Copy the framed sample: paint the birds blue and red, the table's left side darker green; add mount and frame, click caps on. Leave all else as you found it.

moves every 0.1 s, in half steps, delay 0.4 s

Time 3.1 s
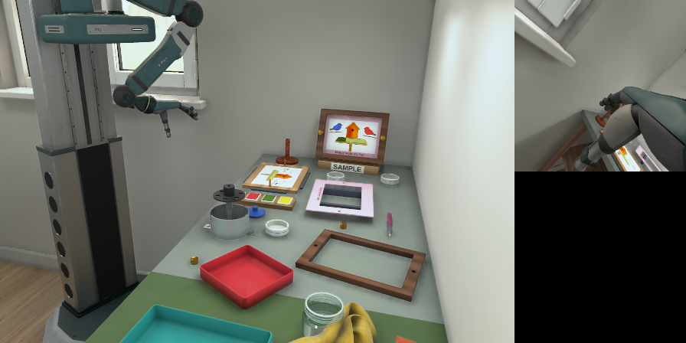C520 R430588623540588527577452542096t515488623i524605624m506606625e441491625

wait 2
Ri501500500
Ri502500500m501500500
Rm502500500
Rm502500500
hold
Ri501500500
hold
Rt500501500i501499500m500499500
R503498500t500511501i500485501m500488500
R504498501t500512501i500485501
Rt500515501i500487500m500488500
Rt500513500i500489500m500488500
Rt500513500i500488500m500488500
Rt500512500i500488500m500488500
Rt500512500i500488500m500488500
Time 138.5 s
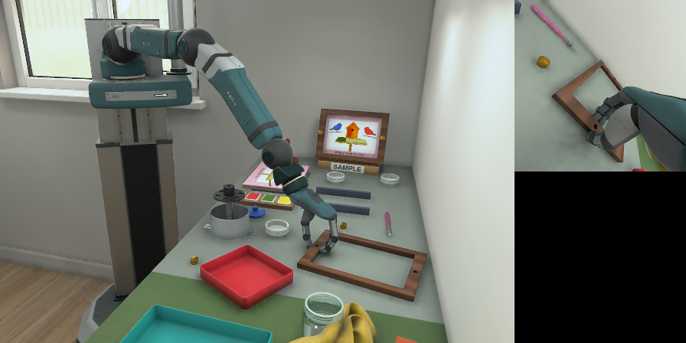C520 R536623465495599485587497451022t515527625i524563626m507563625e460514527

Ri499488497
Ri499488496
hold
hold
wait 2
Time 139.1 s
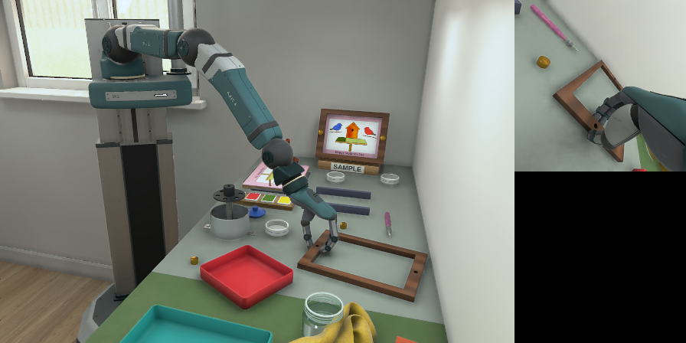C520 R536623465495599485587497451019t515529624i524562625m507563625e460514527

R500498500
R500486500
R500472500
R500456500
R500448500
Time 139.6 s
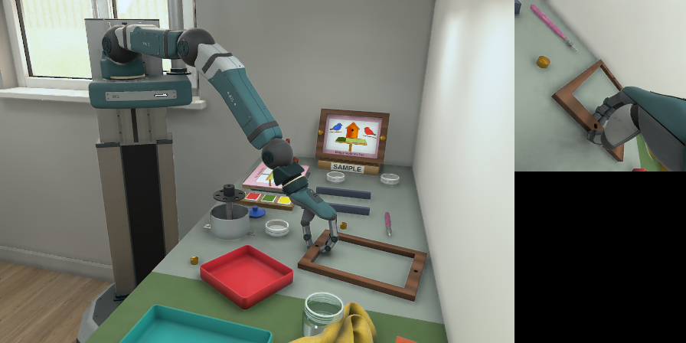C520 R536623465495599485587497451019t515529624i524562625m507562625e460514527

R500446500t504522492
R500450500
R500460500
R500470500
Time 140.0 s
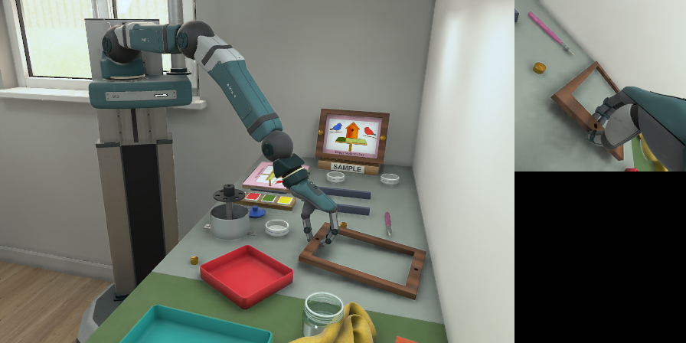C520 R536617465495599485587497451019t514529624i524562625m507563626e460509527

R500484502
Rm498488494
hold
hold
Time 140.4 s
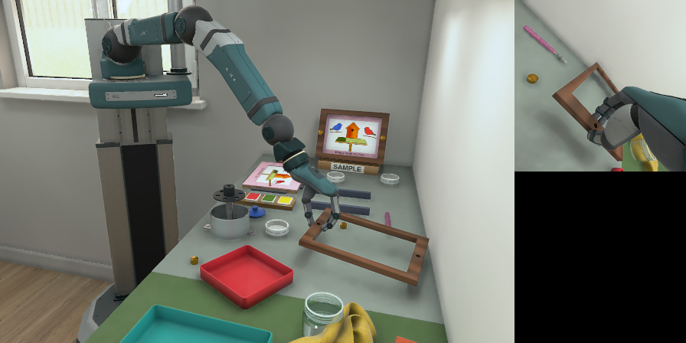C520 R536608465495599485587497451018t515530624i524562625m507563626e459501527

R500500500498500498500
hold
R500498500
hold
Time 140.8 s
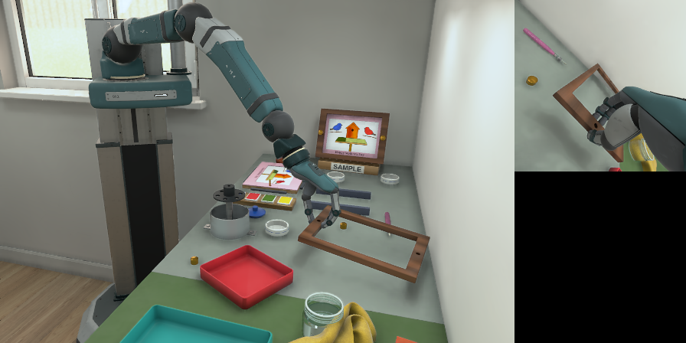C520 R536607465495599486587497451018t516529624i524562625m506563625e459499527

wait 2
R500496514500498500500
R498492532500496500500
R494488552498494498500
R492484568498492498500
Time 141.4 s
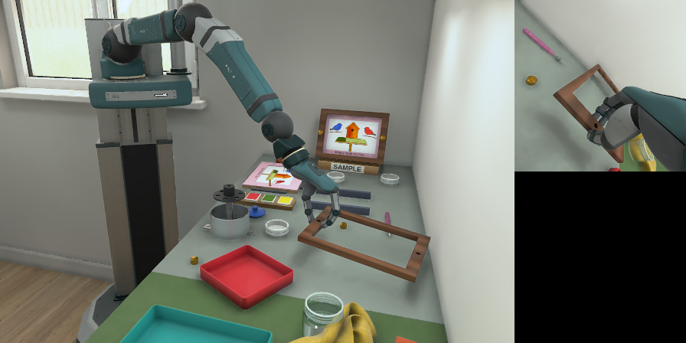C520 R536607465496599485587496451018t516529624i524563625m506563625e459499527

R492482582498490498500
R492480592500490498500
R492478598500488498500
R490478598500488498500
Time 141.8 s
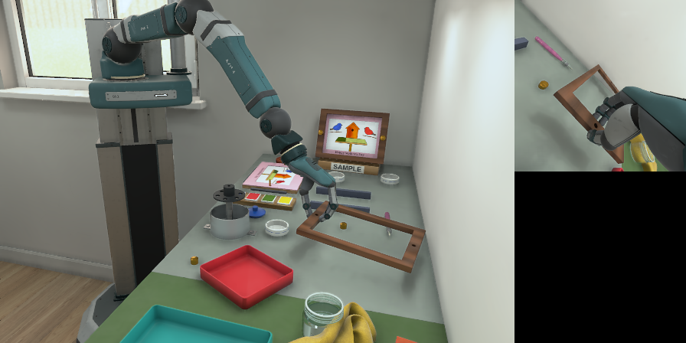C520 R535605472497599484589496454018t516529624i524563625m506563625e460494529

R490478598500488498500
R492478596500488498500
R492478596500486498500
R492480596500486498500
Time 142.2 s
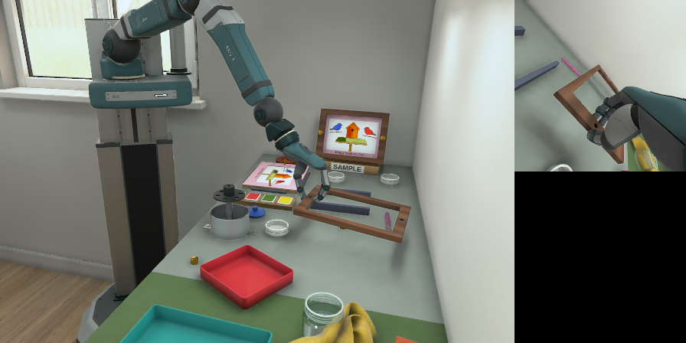C520 R533601491499599483592494461018t516529624i524563625m506563625e460483537

R492480596500486498500t503521493i497487495
R492478596500484498500
R494478596500484498500
R494478594500484498500
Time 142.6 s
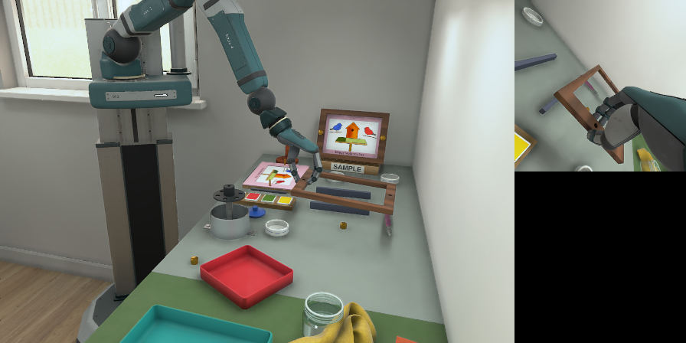C520 R531597510502599483595493470018t516529624i524563625m506563625e460473545

R492478594500484498500
R492478594500484496500
R494478594500484496500t501521494
R496480592500484498500
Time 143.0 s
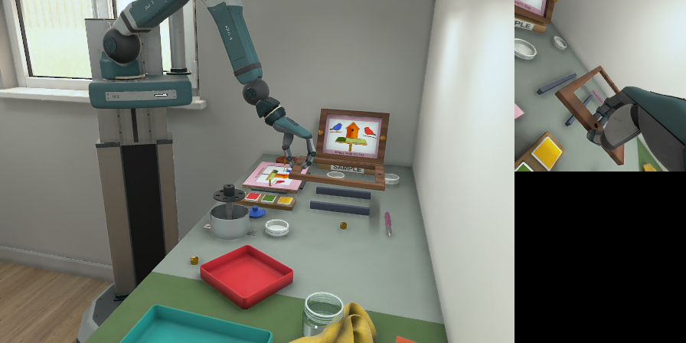C520 R529593529505598483598492480018t516529624i523563625m505563625e460466554

R496480592500482498500
R494480590500482498500
R494482580500484498500
R496484566502488498500
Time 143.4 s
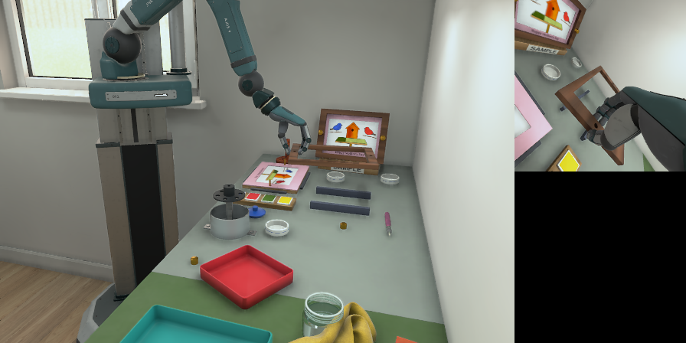C520 R528588548509598483599490492019t516529624i523563625m505562625e458460564

R498488548502492498500
R500490534500494498500
R500496520
hold
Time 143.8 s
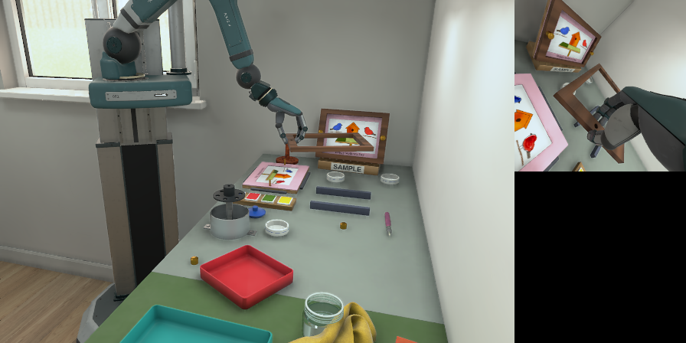C520 R527585564512598484599489504019t515529624i523562625m505563625e456456572

R500500502502500500500
hold
hold
hold
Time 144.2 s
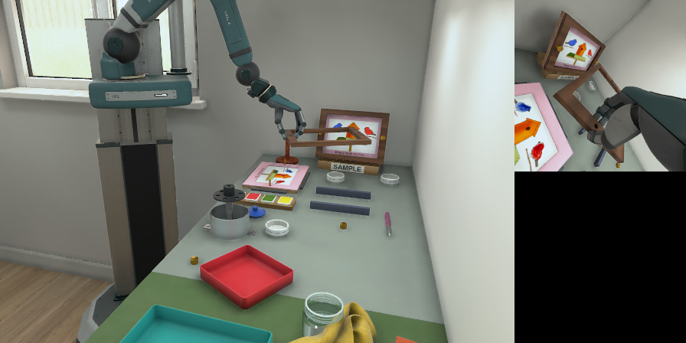C520 R527583570513598485599488508019t515529624i523562625m505563625e455454576

B500500495
B500500485
B500500473
R498498498 B500500462
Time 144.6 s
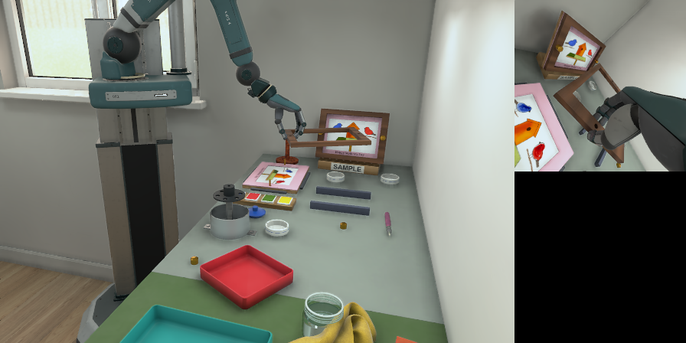C520 R527583570512598486599489507019t515529624i523562625m505563625e455454576

R498498498500500498500 B500500453
B500500444
R500500498 B500500436
B500500428
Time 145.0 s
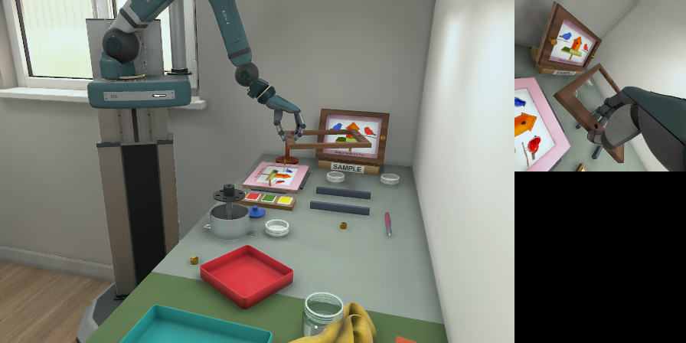C520 R526583564512598485599489502019t515529624i523562625m505563625e455454573

B500500423
R498498500 B500500419
B500500417
B500500415
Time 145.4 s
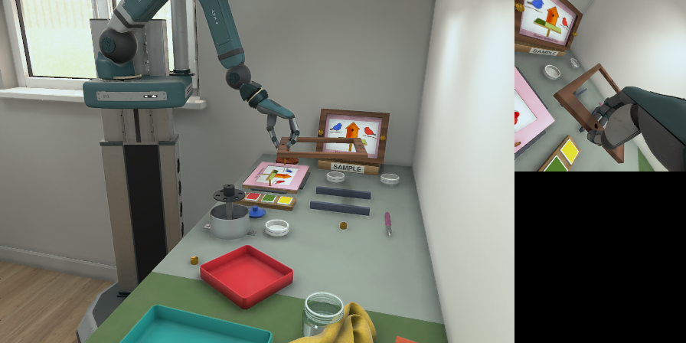C520 R518583542509598483598488486019t515529624i523562625m505563625e450454564

B500500416
B500500418
B500500422
B500500426
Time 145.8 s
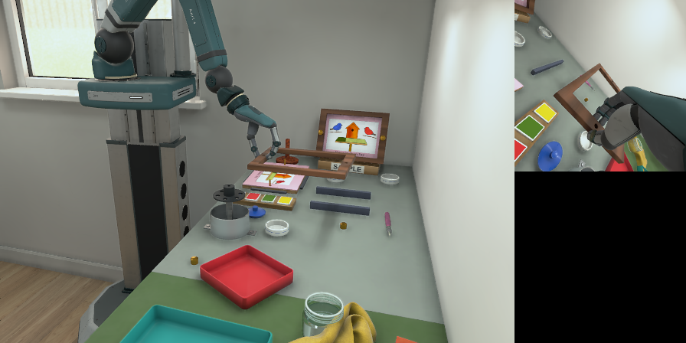C520 R502583514505598481592488463019t515529624i523562625m505563625e441454551

B500500433
B500500440
B500500449
B500500459
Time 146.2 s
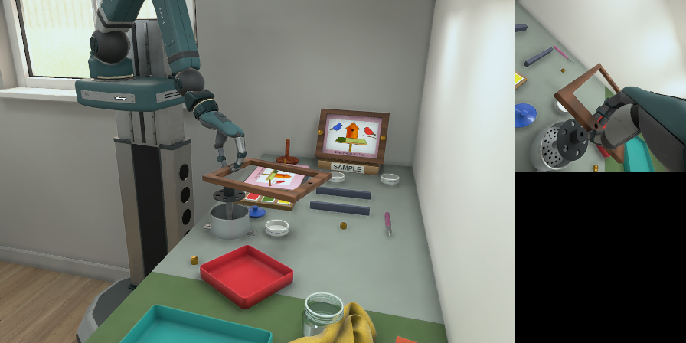C520 R480583491501598481581488443019t515529624i523562625m505563625e429454541

B500500469
R502498501 B500500480
hold
R503500503 B502500501
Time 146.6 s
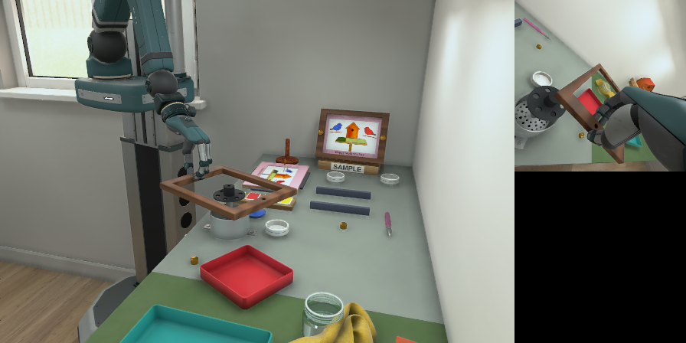C520 R461583478498598481571488430019t515529624i523562625m505563625e419454535

R502500501 B506500509
B512500516
B517500522
R500498500 B522501528
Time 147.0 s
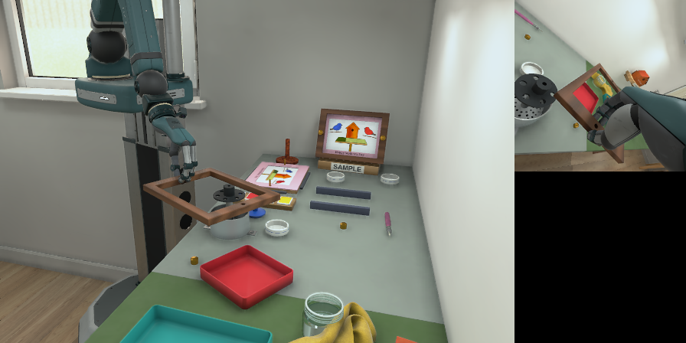C520 R456583474497598481567488427019t515529624i523562625m505563625e415454534

B526501534
B531501540
R500500500 B536502545
R500500500 B540502552
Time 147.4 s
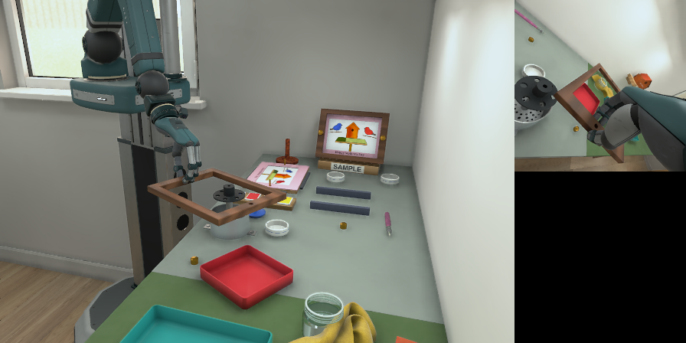C520 R458583474497598481570488430019t515529624i523562625m505563625e415454531

B544502556
B547503560
B552503567
B555504571
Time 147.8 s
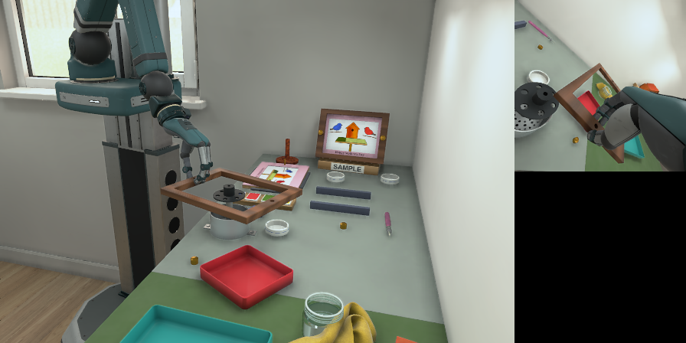C520 R464583472500598481578488438019t515529624i523562625m505563625e415454524

B558504573
R501500502 B560504577
B563505580
B565505584
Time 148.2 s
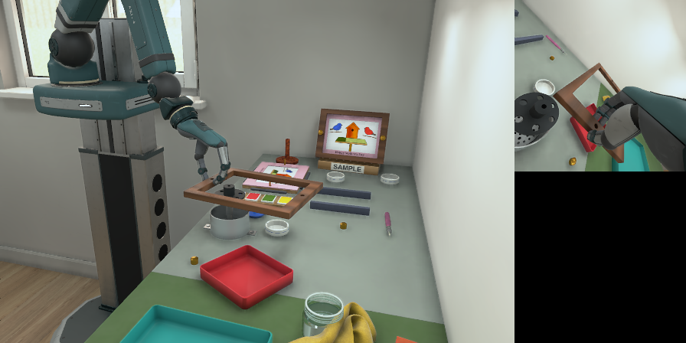C520 R475583470504598481588488455019t515529624i523562625m505563625e417454514

B567506585
B568506586
B569506588
B569506587
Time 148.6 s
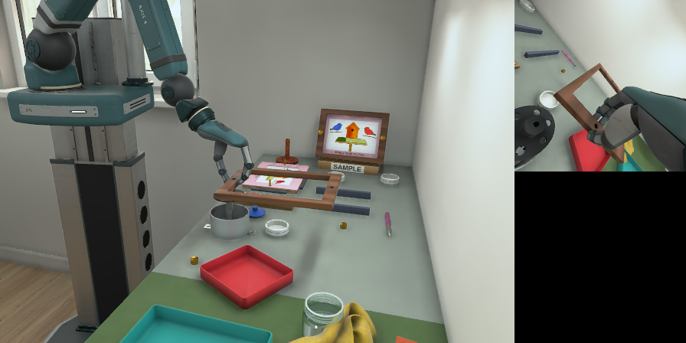C520 R488583471508598483596488476019t515529624i523562625m505563625e421454500

B569506588
B570506589
B570506588
B568506587
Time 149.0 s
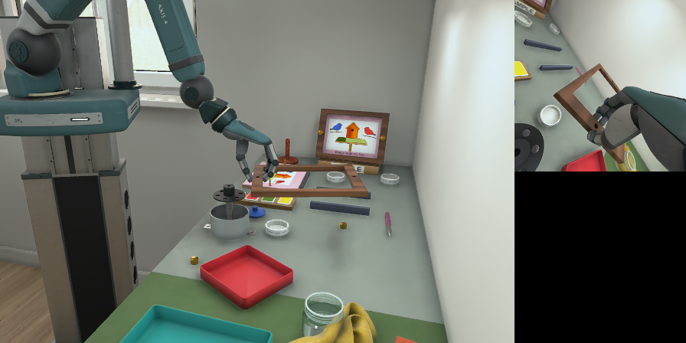C520 R502583475512598485599488501019t515529624i523562625m505563625e430454487

B566506585
B565506583
B563506579
Rt501521493 B561505576
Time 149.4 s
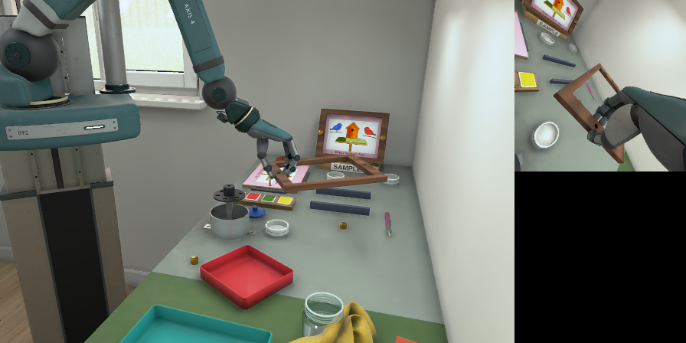C520 R514583483515598489596488526019t515529624i523562625m505563625e442454475

B558505572
B555505568
B552504564
B548504558
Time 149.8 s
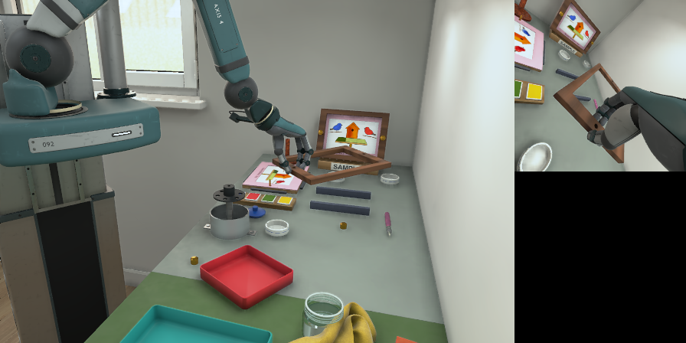C520 R523583492517598492588488546019t515529624i523562625m505563625e455454468

B544503553
R500498500 B540503547
B536502540
Rt503521493i499488496m500487494 B532502535
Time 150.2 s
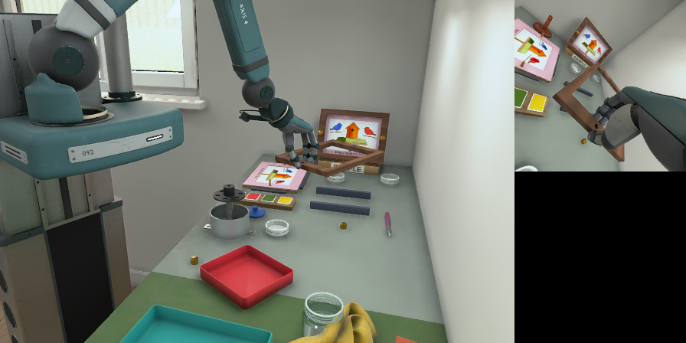C520 R530583503519598496575488565019t514529624i523562625m505563625e468454464

B527501528
B522501523
B517501517
R499498499 B512501513
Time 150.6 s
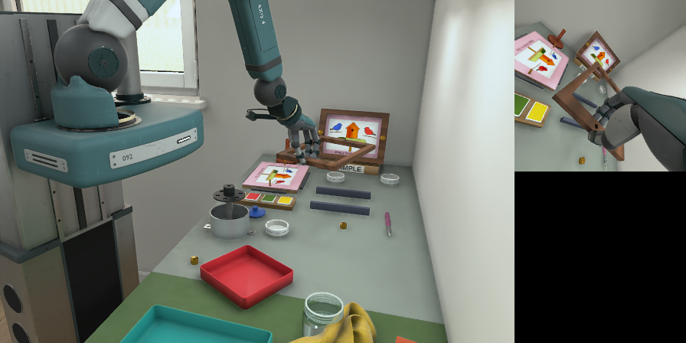C520 R533583510519598499565488575019t513529624i523562625m505563625e478454464

B507501507
hold
hold
Rt504521493
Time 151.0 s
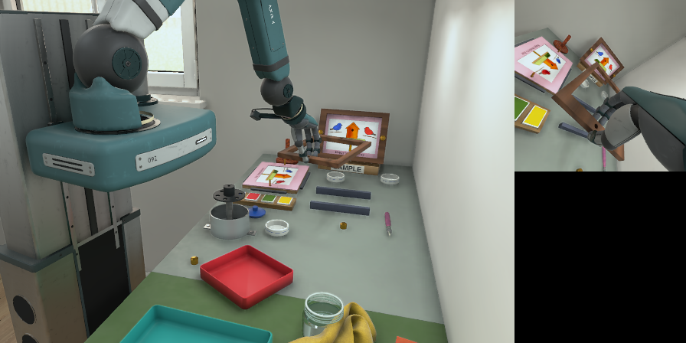C520 R535583514519598500559488580018t514529624i523562625m506563625e484454464

R500500500
hold
hold
hold
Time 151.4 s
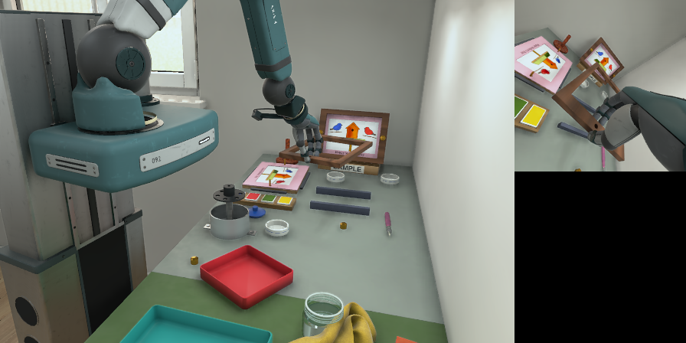C520 R535583514519598500559488580018t514529624i523562625m506563625e485454463

hold
hold
R493504511500498500500 B500500500
R486512524500494500500
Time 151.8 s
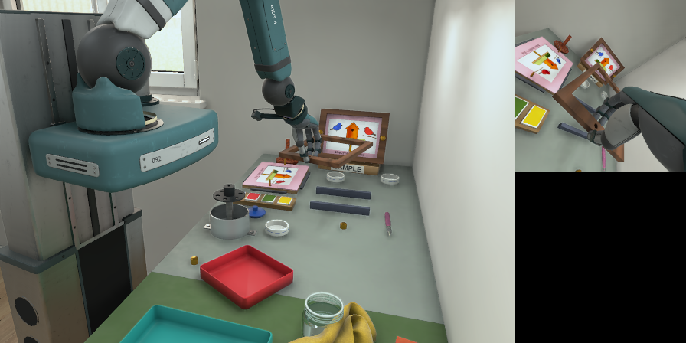C520 R535583515519598501558488580019t515529624i523562625m506563625e485454463

R478522539502490499500
R471528553502488499500
R463534565502484499500
R459536576500482500500
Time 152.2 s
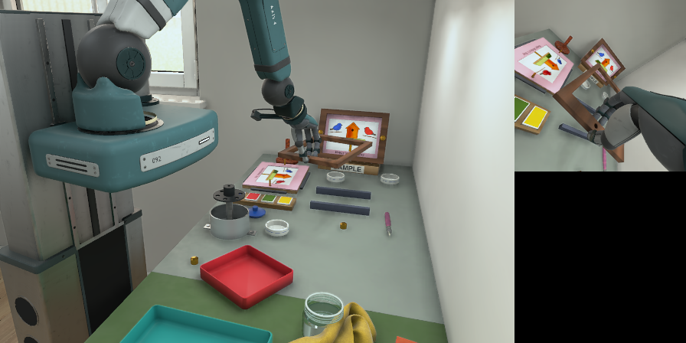C520 R534584516519598501557489581019t515529624i523562625m506563625e485454464

R457540580500482500500
R456540581502482499500
R455540580502482499500
R455538580502484499500
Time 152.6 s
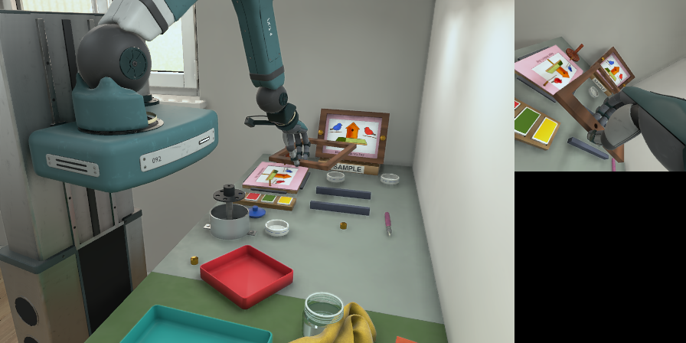C520 R529590527519598502549488586019t515529624i523562625m506563625e485460471

R455538580502484499500
R457538580502484499500
R461536572502486499500
R468532558502490499500
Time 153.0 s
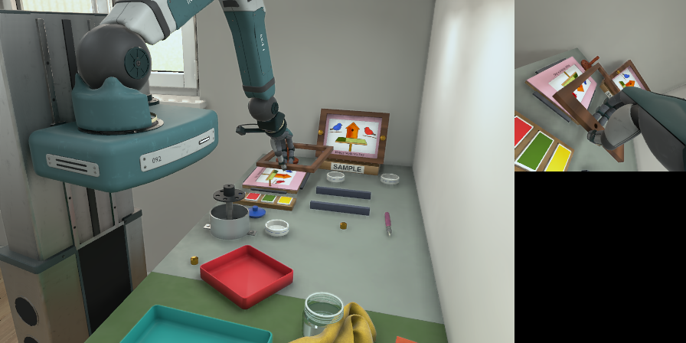C520 R521598542519598504539489591019t515529624i523562625m506563625e482469481

R477528535
R487524516500498500500
R494514505
R498506501502500499500
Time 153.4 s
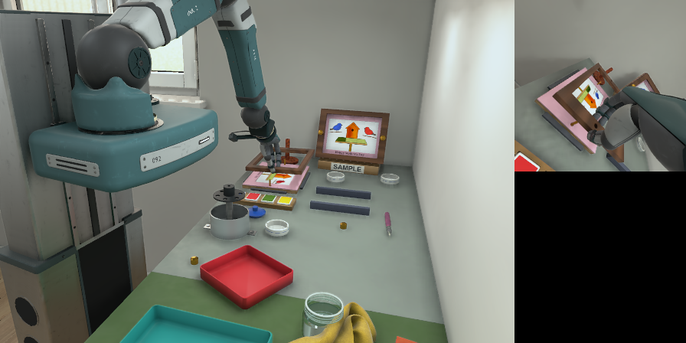C520 R512607559519598506528489595019t515529624i523562625m506563625e479479490

hold
hold
hold
R499504498500502503500
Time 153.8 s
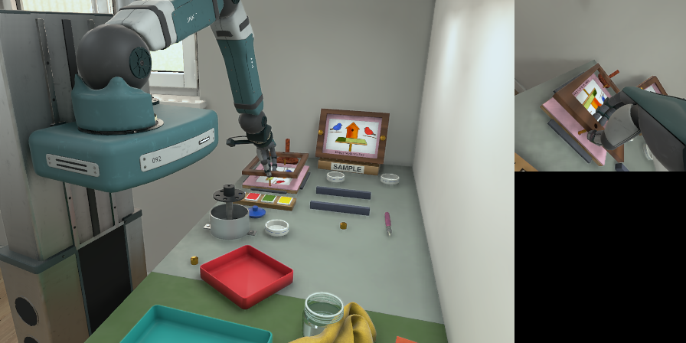C520 R510611562519598506526489596019t515529624i523562625m506563625e477484493

R500510497498504504500
R502516499
R502516499
R500510500
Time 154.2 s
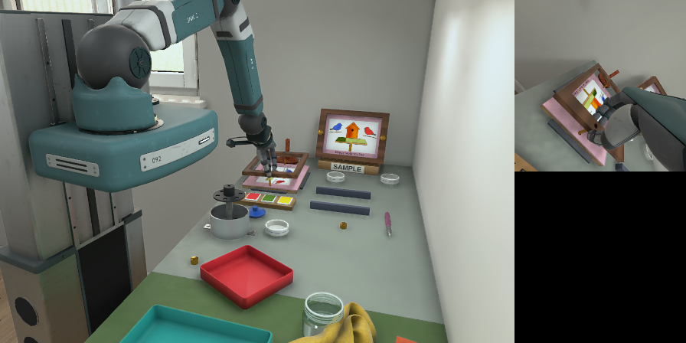C520 R510611562519598506527489596019t515529624i523562625m506563625e478485493

hold
hold
hold
hold
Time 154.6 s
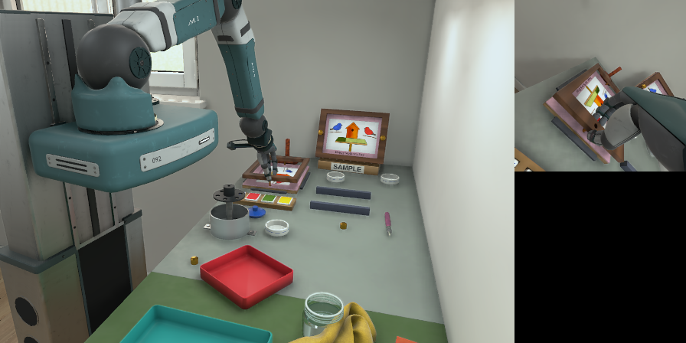C520 R511615562517598505528491595019t515529624i523562625m506563625e478487493

R499508498
R499516498
R500520500
R500518500500500500500t503516496i498490497m500490496
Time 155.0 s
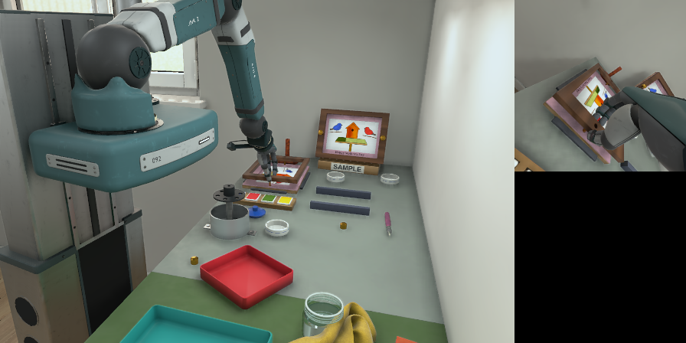C520 R511615562517598505528490595019t515529624i523562625m506563625e478487494

Rt501505499i499497499m500497499
Rt500499500i500501500m500501500
Rt500497500i500503500m500503500
Rt500495500i500505500m500505500
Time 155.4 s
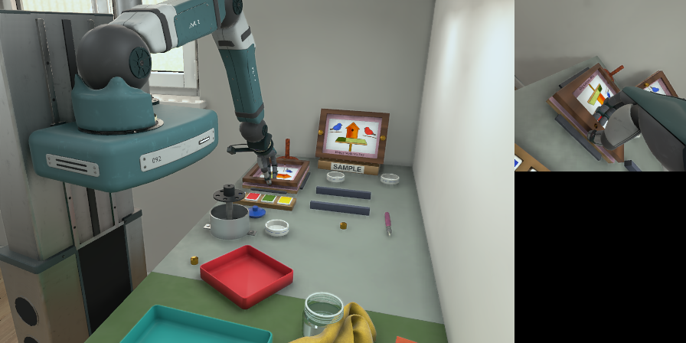C520 R511618562517598505528490595019t515529624i523562625m506563625e479490494

Rt500492500i500509500m500509500
Rt500495500i501507500m500507500
hold
hold
